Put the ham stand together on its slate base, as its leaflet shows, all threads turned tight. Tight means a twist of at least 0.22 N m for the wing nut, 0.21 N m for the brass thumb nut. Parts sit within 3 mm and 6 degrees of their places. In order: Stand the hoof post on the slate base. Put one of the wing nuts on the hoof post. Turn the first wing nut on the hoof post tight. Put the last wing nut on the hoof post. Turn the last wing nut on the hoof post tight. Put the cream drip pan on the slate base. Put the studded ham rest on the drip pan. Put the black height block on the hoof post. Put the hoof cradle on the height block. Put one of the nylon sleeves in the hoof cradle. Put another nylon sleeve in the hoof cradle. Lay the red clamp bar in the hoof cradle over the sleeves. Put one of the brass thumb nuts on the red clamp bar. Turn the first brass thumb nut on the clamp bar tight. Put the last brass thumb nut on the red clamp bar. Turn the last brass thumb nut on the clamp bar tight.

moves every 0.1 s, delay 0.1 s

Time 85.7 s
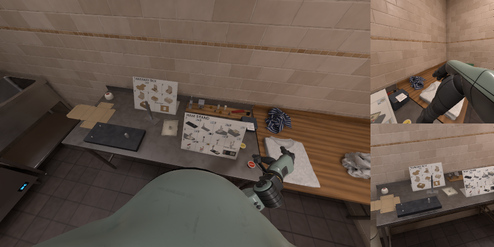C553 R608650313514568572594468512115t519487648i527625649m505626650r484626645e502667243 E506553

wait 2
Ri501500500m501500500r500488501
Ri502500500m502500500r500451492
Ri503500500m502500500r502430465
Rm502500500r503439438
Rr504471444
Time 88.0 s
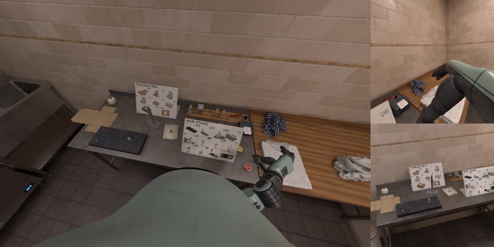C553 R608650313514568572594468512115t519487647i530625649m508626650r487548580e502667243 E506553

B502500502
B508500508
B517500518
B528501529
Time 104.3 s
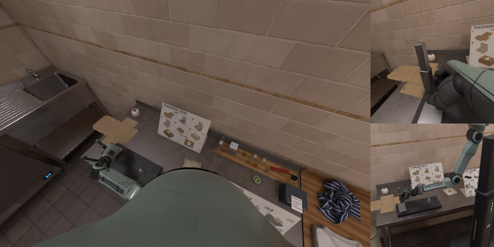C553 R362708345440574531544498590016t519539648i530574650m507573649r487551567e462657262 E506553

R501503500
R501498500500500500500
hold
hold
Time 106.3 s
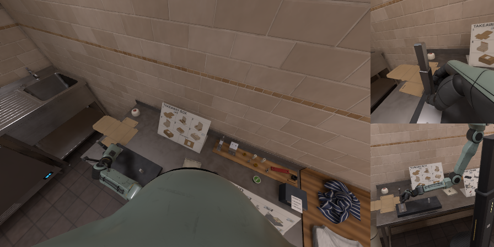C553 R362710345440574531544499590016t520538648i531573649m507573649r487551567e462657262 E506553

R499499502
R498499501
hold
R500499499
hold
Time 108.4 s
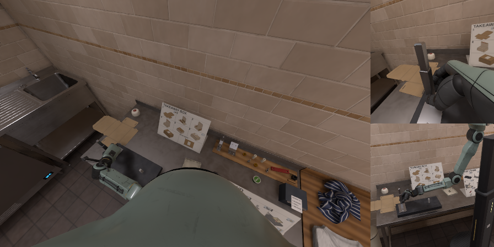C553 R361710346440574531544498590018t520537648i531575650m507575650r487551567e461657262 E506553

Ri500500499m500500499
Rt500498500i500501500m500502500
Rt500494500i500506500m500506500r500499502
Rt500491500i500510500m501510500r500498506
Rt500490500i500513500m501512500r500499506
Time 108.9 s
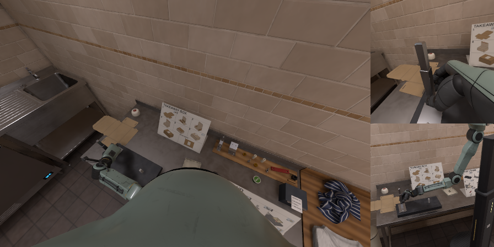C553 R361710345440574531544499590024t519535649i531578650m507577650r487551568e461657262 E506553

Ri500507500m501507500r500499507
Rr500499506
Rr500499505
Rr500499503
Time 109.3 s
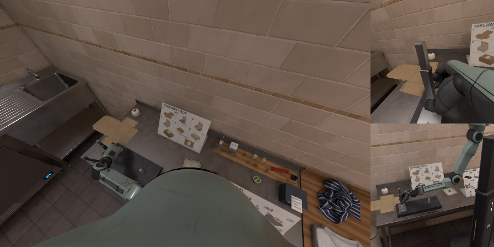C553 R361710345440574531544499590044t519525648i531589650m508588650r487549576e461657262 E506553

Rr500500502
R504497499
R508494496
R512491494
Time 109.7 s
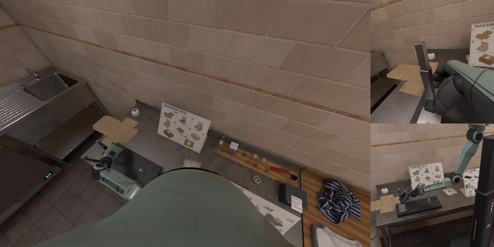C553 R362710345441574531544499590044t519525648i531588650m508588650r487548579e462657262 E506553

R515489492
R514490494
R511492496
R506495499499500500500
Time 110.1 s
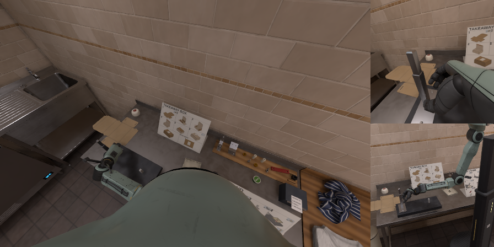C553 R368706342440574531544499590044t519525648i531588650m508588650r487549580e468660259 E506553

R502498500
hold
hold
hold
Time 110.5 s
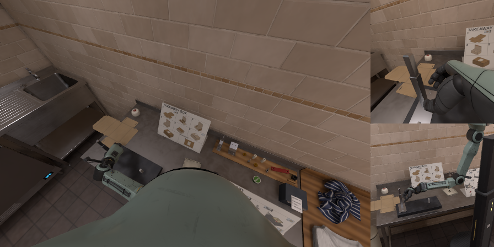C553 R369704342440575530544499590044t519525648i531588650m508588650r487549580e470661258 E506553

hold
hold
R499501501
hold
R500500500
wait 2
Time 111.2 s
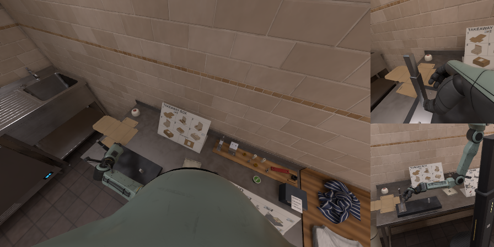C553 R369705342440575530544499590044t519525648i531588650m508588650r487549580e470661258 E506553

hold
Rt500494501i498507502m499492496
Rt500482502i495520502m498479482
Rt500474501i493526501m499467460
Rt501473499i491528497m501473452
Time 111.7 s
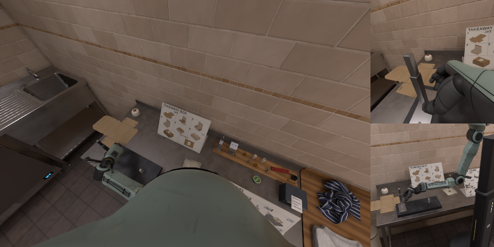C553 R369705342440575530544499590054t519514650i528602652m507572638r487549580e470661258 E506553

Rt500478497i493518496m502487461
Rm501497483
Rm500499493
Rm500500496
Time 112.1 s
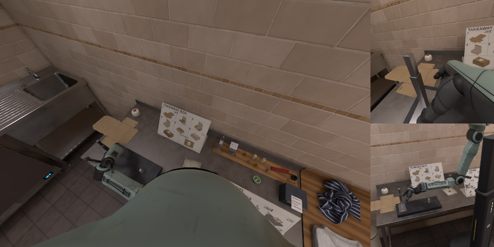C553 R369705342440575530544499590079t519488648i520621650m508552593r487549580e470661258 E506553

hold
R503499500500501500500t501502501i500499500
R513499501499503499500t501505501i500496500
R525498501498506499500t500509501i499493500
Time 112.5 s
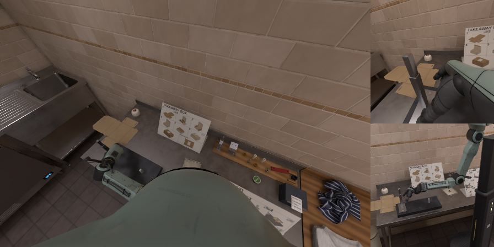C553 R370704342441575530545500589078t519488648i520617651m508552589r487549580e470661258 E506553

R537497501497509498500t500511501i500495499
R546496502497511497500t500510500
R551496502496512497500t500506499i500496499
R553496502495512497500t500505498i500493499
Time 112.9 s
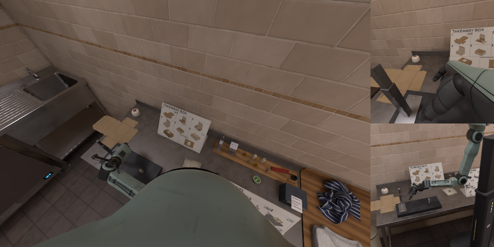C553 R388703343448578535557502582061t520501650i520609650m508552589r487549580e477663255 E506553

R554495502495512497500t500507500i500490500
R554495502496513497500t500509500i500490500
R553496503496513497500t500511500i500489500
R554496503495513497500t500511500i500489500
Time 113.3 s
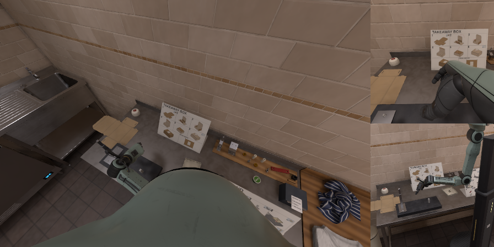C553 R412701343458582538572505570047t520509649i520598650m508552589r487549580e487665251 E506553

R554495502495513496500t500511500i500489500
R554495502496513496500t500510500i500495500
R553495502496513497500t500505500
R554496501496513497500t500508499i501489498m500500499r500500499
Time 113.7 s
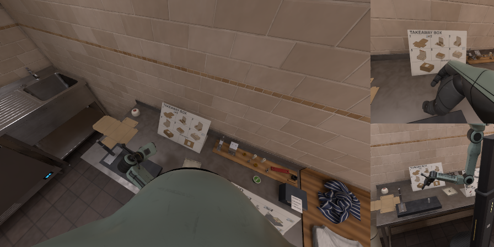C553 R437699344468587539584506554029t520522649i520587650m508552589r487549580e495666248 E506553

R554496501496513497500t500499500i500498500m500500501r500499500
R554495501497513497500t500502500m500500501r500500501
R554495501497513497500t500504500i500498500m500500501r500500501
R554495502496513497500t501516497i502485496m500500497r500501497
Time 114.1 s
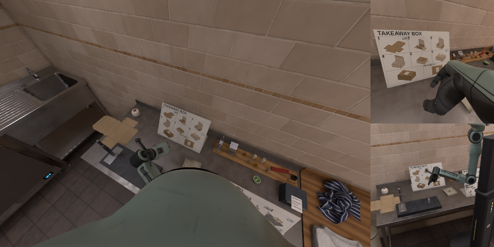C553 R461697344478590539593506537025t520524649i520585650m508552590r487548580e500667244 E506553

R554494502496514497500t500501500i500501500m500501500r500500499
R554494501496514497500i499507501m500500501
R554494501497514498500r500500502
R554493502497514498500r500500501
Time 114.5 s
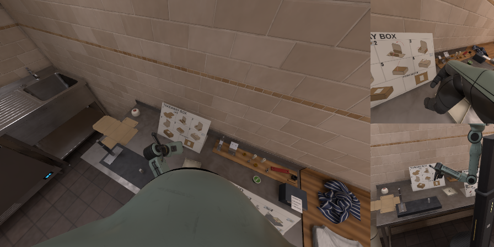C553 R485695344488592536598506518021t520528648i520584650m508552590r487548579e502667242 E506553

R554492502496513498500
R554492502496513498500
R555493502497514498500
R555493502497513499500
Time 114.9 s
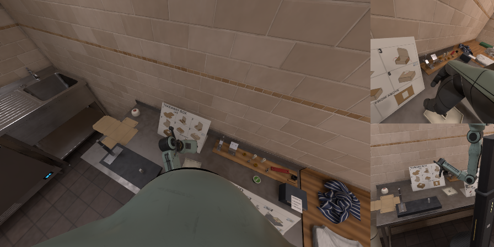C553 R509692345496595532600505498023t520526648i520586650m508552590r487549580e501667244 E506553

R555493501496513499500
R555493501496513499500
R555493501497512499500
R555495500496512500500
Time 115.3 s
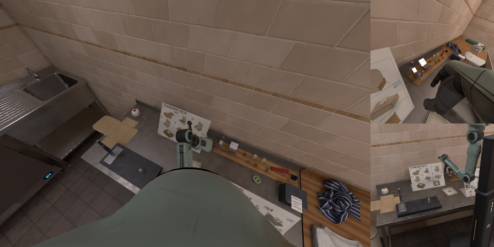C553 R533689345501596527598505480023t520526648i520586650m508552590r487549580e501666251 E506553

R556496499496512500500
R556497499496512500500
R556498498496511501500
R556499497495511501500
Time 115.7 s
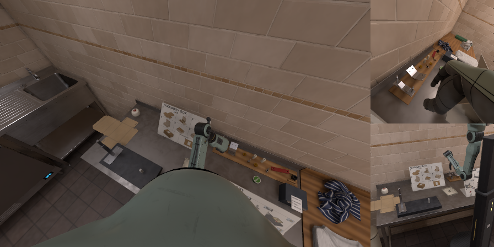C553 R558687343503598521593506463023t520526648i520586650m508552590r487549580e505665261 E506553

R556500496495511501500
R557502495496510501500
R557503494496509501500
R556504492496509501500
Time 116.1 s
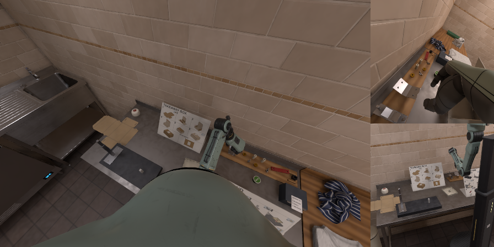C553 R582688341502599514586506449023t520526648i520586650m508552590r487549580e515661272 E506553

R555505489497509501500
R554507486498508500500
R552510484499507499500
R550512481499506498500
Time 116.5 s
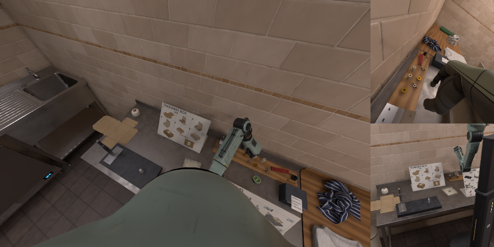C553 R606691335501600510578505438023t520526648i520586650m508552590r487549580e527657279 E506553

R549515479500505497500
R548518477501505496500
R545521475501504496500
R543523475501504496500
